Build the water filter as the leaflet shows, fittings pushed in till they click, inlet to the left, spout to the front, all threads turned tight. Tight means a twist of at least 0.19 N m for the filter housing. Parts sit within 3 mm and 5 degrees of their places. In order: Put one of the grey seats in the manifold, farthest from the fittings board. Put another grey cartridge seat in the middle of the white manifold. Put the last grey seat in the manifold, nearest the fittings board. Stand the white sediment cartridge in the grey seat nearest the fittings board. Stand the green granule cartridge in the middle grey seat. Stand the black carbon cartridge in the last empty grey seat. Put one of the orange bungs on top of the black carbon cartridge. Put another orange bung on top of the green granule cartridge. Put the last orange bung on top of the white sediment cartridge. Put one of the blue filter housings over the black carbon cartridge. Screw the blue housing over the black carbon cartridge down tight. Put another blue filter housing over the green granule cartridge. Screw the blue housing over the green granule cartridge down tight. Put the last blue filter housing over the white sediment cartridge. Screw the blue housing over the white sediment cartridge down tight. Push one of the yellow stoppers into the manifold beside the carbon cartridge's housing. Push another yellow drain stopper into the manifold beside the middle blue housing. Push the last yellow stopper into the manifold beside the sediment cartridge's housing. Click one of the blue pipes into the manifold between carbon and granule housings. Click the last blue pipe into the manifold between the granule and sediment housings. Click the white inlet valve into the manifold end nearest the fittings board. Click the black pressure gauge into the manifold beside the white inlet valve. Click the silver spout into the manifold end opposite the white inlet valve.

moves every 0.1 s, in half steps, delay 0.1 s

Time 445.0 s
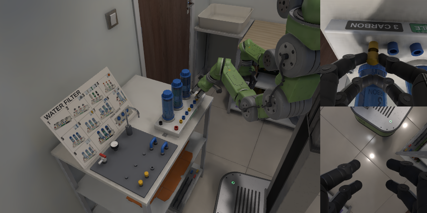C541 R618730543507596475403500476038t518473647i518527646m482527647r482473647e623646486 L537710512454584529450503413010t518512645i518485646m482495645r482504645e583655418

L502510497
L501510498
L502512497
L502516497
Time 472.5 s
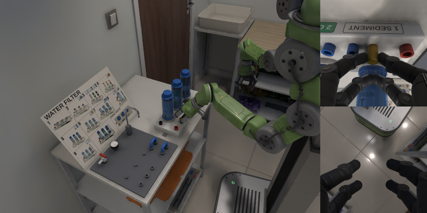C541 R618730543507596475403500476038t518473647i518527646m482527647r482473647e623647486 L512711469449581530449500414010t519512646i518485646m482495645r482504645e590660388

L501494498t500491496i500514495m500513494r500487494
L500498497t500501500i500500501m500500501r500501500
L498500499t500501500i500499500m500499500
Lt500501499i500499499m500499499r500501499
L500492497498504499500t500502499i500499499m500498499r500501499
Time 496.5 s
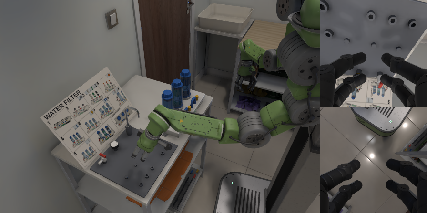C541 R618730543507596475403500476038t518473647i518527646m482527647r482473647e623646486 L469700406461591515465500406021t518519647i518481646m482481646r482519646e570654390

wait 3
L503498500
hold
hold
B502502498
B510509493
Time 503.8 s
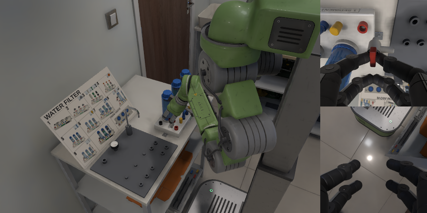C541 R592730527502596474400500493038t518473647i518527646m482527647r482473647e587647470 L502697454465590526448505415004t518509646i518488647m482494645r482505645e541650363

L519518518
L508512506
L503504500501500498500
hold
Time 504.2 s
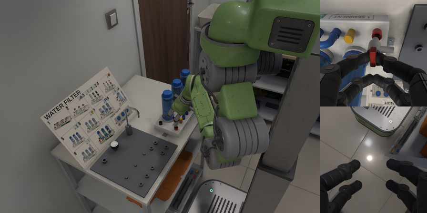C541 R592730527502596474400500493038t518473647i518527646m482527647r482473647e587647470 L506700458466590527447506415004t518509646i518488647m482494645r482505645e539652366

hold
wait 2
L498500499
hold
L498500499
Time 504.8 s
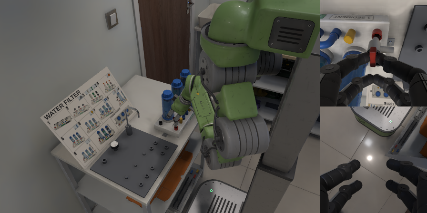C541 R592730527502596474400500493038t518473647i518527646m482527647r482473647e587647470 L506700458467590527447506415004t518509646i518488647m482494645r482505645e539652366

hold
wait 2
L501500496500500497500
L501500493502498494500
L501502493502496494500
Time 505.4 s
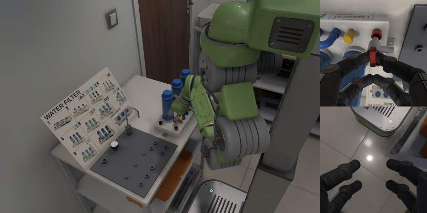C541 R592730527502596474400500493038t518473647i518527646m482527647r482473647e587647470 L505700458467591527447506415004t518509646i518488647m482494645r482505645e539652366

L501506496
L501510498
L500512500
L500512500
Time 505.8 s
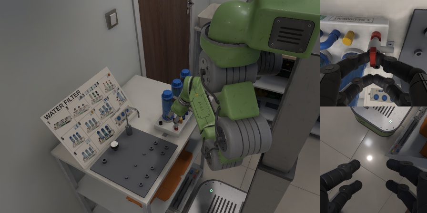C541 R592730527502596474400500493038t518473647i518527646m482527647r482473647e587647470 L506702457469591527449509414004t518509646i518488647m482494645r482505645e540652365

L500510497
L500510497
L501510498
L501512498
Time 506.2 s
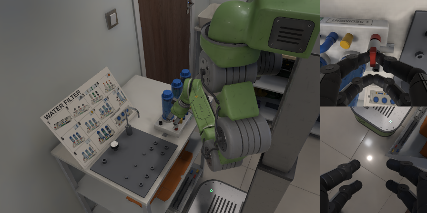C541 R592730527502596474400500493038t518473647i518527646m482527647r482473647e587647470 L505704457469591527449508414004t518509646i518488647m482494645r482505645e540652365

L501514498
L501518498
L500524497
L500528497
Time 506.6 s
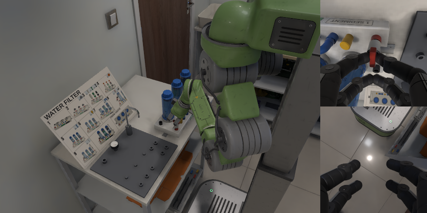C541 R592730527502597474400500493038t518473647i518527646m482527647r482473647e587646470 L506705458469591528449509414004t518509646i518488647m482494645r482505645e540652365

L500530497
L498500499t501491497i500514495m500510496r500490496
Lt501494499i500509497m500506498r500494498
Lt500494498i500511496m500507497r500493497
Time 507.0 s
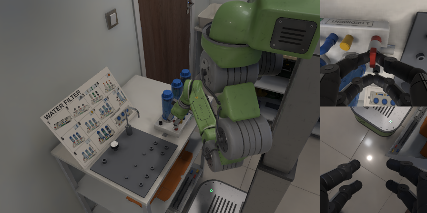C541 R593730526502597474400500493038t518473647i518527646m482527647r482473647e587647470 L506705457470591527449509414004t518509646i518488647m482494645r482505646e540652365

Lt500492497i500512495m500509496r500491496
Lt500491496i500513495m500510495r500489495
Lt500490495i500515494m500512494r500488494
L500500500i500516493m500513494r500487493
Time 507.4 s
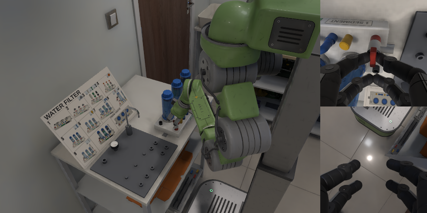C541 R592730527502597474400500493038t518473647i518527646m482527647r482473647e587647470 L505705457469591527449508414005t518509647i518488647m482494646r482505646e540652365

L500496500t500489495i500517492m500514493r500486493
L500494500t500488494i500518491m500515492r500485492
L500492500t500487494i500520491m500517492r500484492
Lt500486493i500521490m500517491r500483491
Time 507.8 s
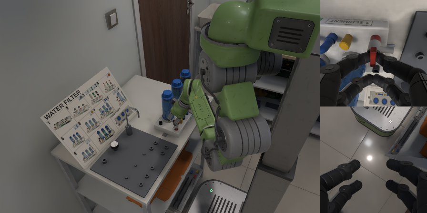C541 R592730527502596474400500493038t518473647i518527646m482527647r482473647e587647470 L505705457469591527449508414004t519509646i518489647m482494645r482505646e540652365

L501492498
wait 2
L501494498t500493497i500510496m500509496r500491496
L501496498t499500500i500500501m500501500r500499500
Lt500501500i500499500m500499500r500501500
L501498498t500501500i500499500m500499500r500501500
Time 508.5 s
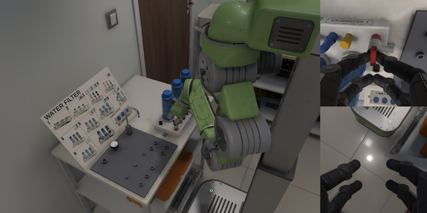C541 R592730527502596474400500493038t518473647i518527646m482527647r482473647e587646470 L505704458469591528449509414006t518510647i518488648m482493646r482506646e540652365

Lt500501499i500498499m500498499r500502499
L500502497t500502499i500497499m500498499r500502499
L500490497t500508499i500493499m500491500r500509500
L497476495498502499500t500506500i500496500m500491501r500509501
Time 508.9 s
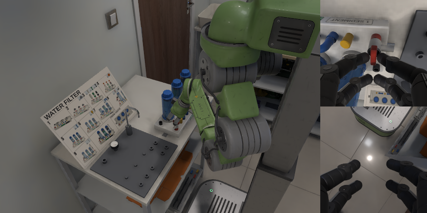C541 R592730527502596474400500493038t518473647i518527646m482527647r482473647e587646470 L505704458469591527449509414011t518513646i518485647m482491645r482509645e540652365

L484472485498512499500r500508501
L468476472497526498500
L447486458495542496500
L426498449493556497500
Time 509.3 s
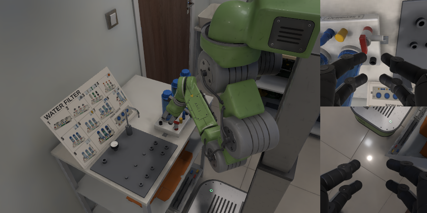C541 R592730527502596474400500493038t518473647i518527646m482527647r482473647e587647470 L501699454475592530438508422020t518518646i518482647m482483646r482517647e542651364

L410506446491566498500m500499500
L402510450491568498500
L397512453490570500500
L394512459489570501500
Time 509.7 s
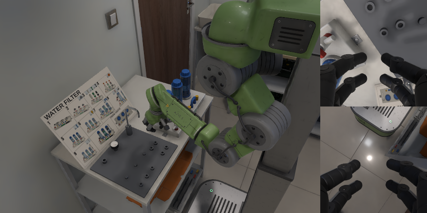C541 R592730527502597474400500493038t518473647i518527646m482527647r482473647e587647470 L482700443492594533409507459020t518518646i518482647m482482646r482518647e545652371

L392510465489570504500
L393506468491572505500
L394504472491572505500
L398504477489572507500
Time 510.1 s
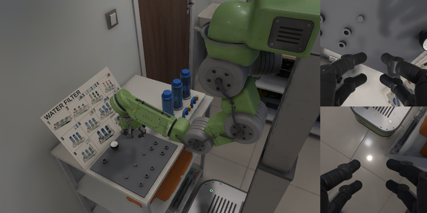C541 R592730527502596474400500493038t518473647i518527646m482527647r482473647e587647470 L459702436507596527401504510020t518518646i518482647m482482646r482518647e526652384

L407506485491568508500
L421508490493562509500
L439512493495554509500
L457516496495544509500
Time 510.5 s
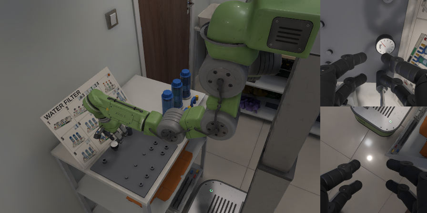C541 R592730527502596474400500493038t518473647i518527646m482527647r482473647e587646470 L440704433513598516417502556020t518518646i518482647m482482646r482518647e504649392

L477516500497528507500
L493514499499514504500
L500508500500506503500
hold
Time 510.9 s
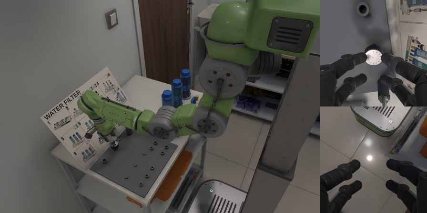C541 R592730527502596474400500493038t518473647i518527646m482527647r482473647e587646470 L435708433513598513429501571020t518518646i518482647m482482646r482518647e498648395

hold
L503500500
hold
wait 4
L502508497t500506500i500494500m500494500r500506500
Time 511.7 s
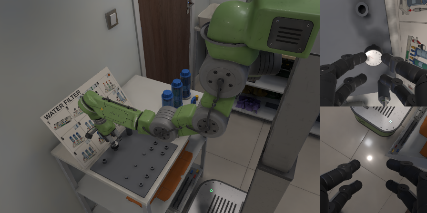C541 R592730527502596474400500493038t518473647i518527646m482527647r482473647e587646470 L435708433513598513429500571020t518518646i518482647m482482646r482518647e498648395

L502518497499498502500t500509500i500491500m500491500r500509500
L502530497
L501538498
L501532498
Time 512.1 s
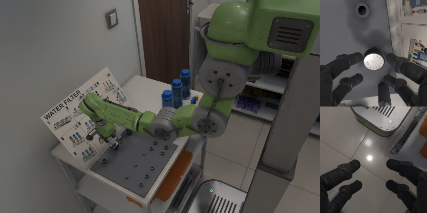C541 R592730527502596474400500493038t518473647i518527646m482527647r482473647e587646470 L435712433512598512428500570035t518526646i518475647m482475646r482525647e499650395

L501520498
hold
hold
hold
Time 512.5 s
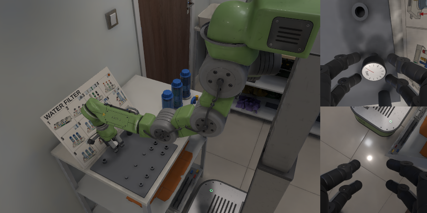C541 R592730527502596474400500493038t518473647i518527646m482527647r482473647e587646470 L435717432512599512429500570037t518527646i518473647m482473646r482527647e499651395

Lt500496500i500505500m500504500r500495500
hold
Lt500496500i500505500m500504500r500495500
Lt500496500i500505500m500504500r500495500
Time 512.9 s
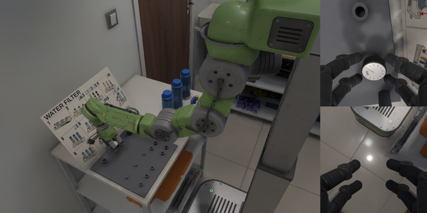C541 R592730527502596474400500493038t518473647i518527646m482527647r482473647e587646470 L435717432512599512429500570031t518524646i518476647m482476646r482524647e499651395

Lt500496500i500505500m500504500r500495500
Lt500496500i500505500m500504500r500495500
Lt500496500i500505500m500504500r500495500
Lt500496500i500501500m500504500r500499500
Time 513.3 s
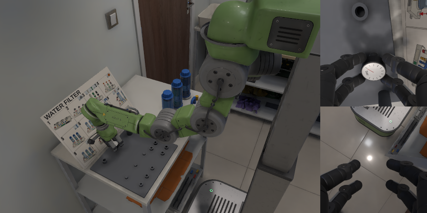C541 R592730527502596474400500493038t518473647i518527646m482527647r482473647e587646470 L435717432512599512429500570021t518519646i518482647m482480646r482518647e499651395

Lt500501500m500504500
L503500500t500493497i500513495m500511496r500487495
Lt500484493i500526488m500522490r500475488
Lt500483493m500522490r500474488
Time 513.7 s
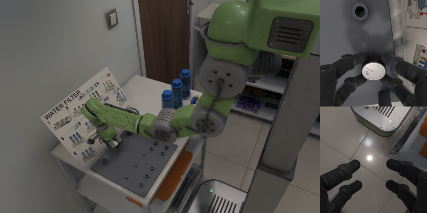C541 R592730527502596474400500493038t518473647i518527646m482527647r482473647e587646470 L435717433512599512429500570018t519518646i518483647m482483646r482517647e499651395

L501492498t500486494i500523490m500519491r500477490
L501480498t499486494m500520491r500477490
L507468498i500524489
L514462496t499485494r500476489
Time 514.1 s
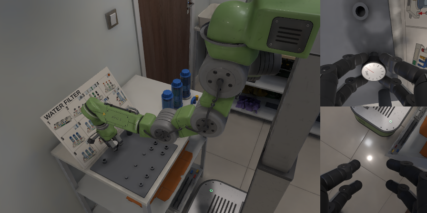C541 R592730527502596474400500493038t518473647i518527646m482527647r482473647e587646470 L435715433512599512429500570014t519515646i518485646m482485645r482515646e499651395

L535464492t500484493i500526488m500522490r500475488
L564470484t500482492i500528486m500525488r500472486
L592480481t499480491i500531484m500528486r500469484
L606488482
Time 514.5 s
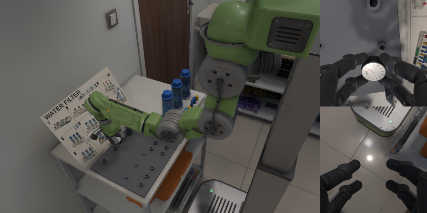C541 R592730527502596474400501493038t518473647i518527646m482527647r482473647e587646470 L442708431511599512428499570014t519515646i518485646m482485645r482515646e506651392

L613494490
L615498500i500531483
L610500516
L606498534
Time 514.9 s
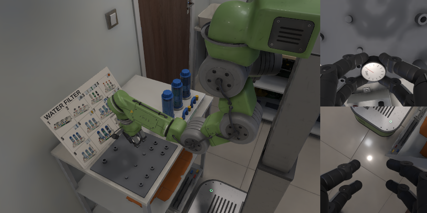C541 R592730527502596474400500493038t518473647i518527646m482527647r482473647e587646470 L465706429511599512428499570013t519514645i518485646m482485645r482515646e526654385

L593496556500500497500
L574494577
L553494594e484500523
Re500500500 L534492604e468502543
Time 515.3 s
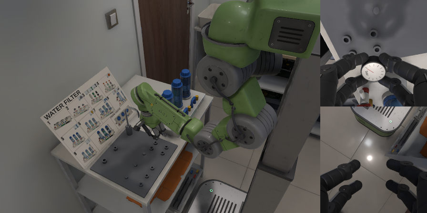C541 R592730527502596474400500493038t518473647i518527646m482527647r482473647e587647470 L485705440511599512428500570013t519514645i518485646m482485645r482515646e534653381

L517494601
L504498588
L499504566
L499506540
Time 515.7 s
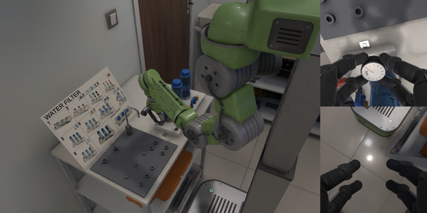C541 R592730527502596474400500493038t518473647i518527646m482527647r482473647e587646470 L490704460512599511428501570013t519514645i518485646m482485645r482515646e527653392

L501506518503498500500
hold
hold
L500500497
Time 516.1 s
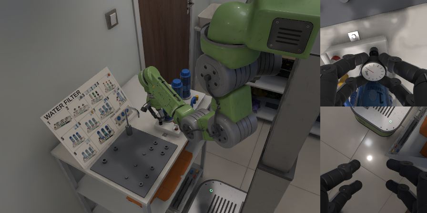C541 R592730527502596474400500493038t518473647i518527646m482527647r482473647e587646470 L490705466512599512428500569013t519514645i518485646m482485645r482515646e525653395

hold
L500502497499498502500
L500504497498492503500
L500508497496492502500
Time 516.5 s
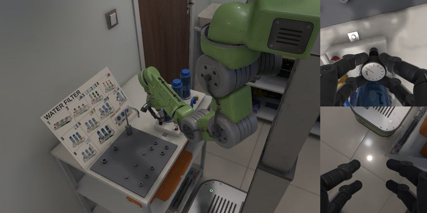C541 R592730527502596474400500493038t518473647i518527646m482527647r482473647e587646470 L489706466512599512427500569013t519514645i518485646m482485645r482515646e525653395

L500510497
L500510497499498502500
L501510498
L501510498
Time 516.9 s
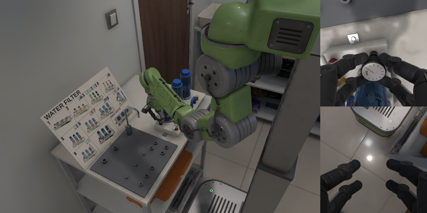C541 R592730527502596474400500493038t518473647i518527646m482527647r482473647e587646470 L489708466510599510425501566013t519514645i518485646m482485645r482515646e525653396

L500510497
L500510497
L501510498
L502510497
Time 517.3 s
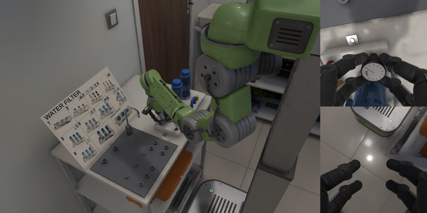C541 R592730527502596474400500493038t518473647i518527646m482527647r482473647e587646470 L489710466510599510425501566013t519514645i518485646m482485645r482515646e526654396

L501516496
L500520497
L501524496
L501528496
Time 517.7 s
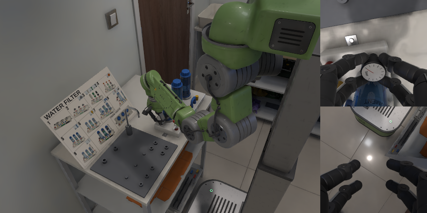C541 R593730527502597474400500493038t518473647i518527646m482527647r482473647e587646470 L489711466509599511425500566013t519514645i518485646m482485645r482514645e525654396

L498500499500500500500
hold
hold
hold
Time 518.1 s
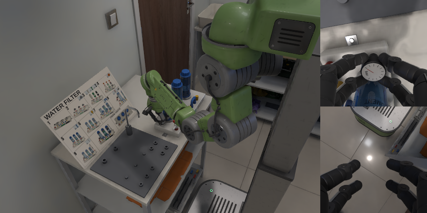C541 R592730527502596474400500493038t518473647i518527646m482527647r482473647e587647470 L489711466509599511425500566013t519514645i518484646m482485645r482514646e526654395

hold
L498502499
L500502497
L500498497498500499500
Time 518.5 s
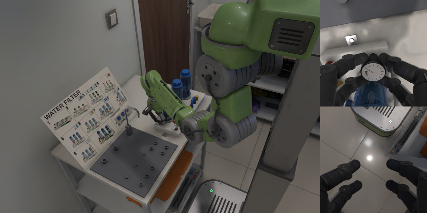C541 R592730527502596474400500493038t518473647i518527646m482527647r482473647e587647470 L489711466509599511425500566013t519514645i518485646m482485645r482514646e526654395

L500496497
L500494497
L500492497
hold
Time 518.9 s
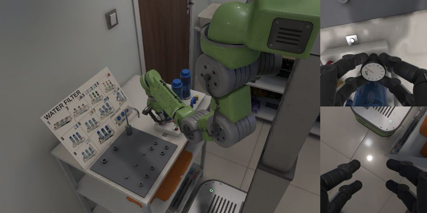C541 R592730527502596474400500493038t518473647i518527646m482527647r482473647e587647470 L489711466510599510425501566013t519514646i518485646m482485645r482514646e526654396

hold
L500494497t500486494i500523490m500521491r500478490
Lt500496499i500507498m500506498r500493498
L500496497t500501500i500499500m500499500r500501500
L500498497t500501500
Lt500502499i500499499m500499499r500501499
L501498496t500502499i500499499m500499499r500502499
L501486496t499507500i500495500m500494500r500507500
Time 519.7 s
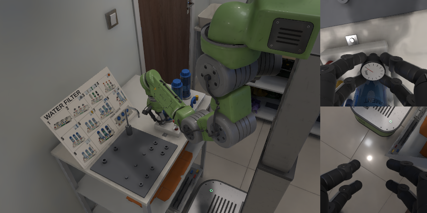C541 R592730527502596474400500493038t518473647i518527646m482527647r482473647e587646470 L489710466510599510425501566019t519517646i518481646m482481646r482517646e526654396

L501470496i500493500m500493500r500508500
L498444493i500495501m500494501
L497422488501494498500i500498500m500498500r500503500
L492408478502474497500t500501501r500500501
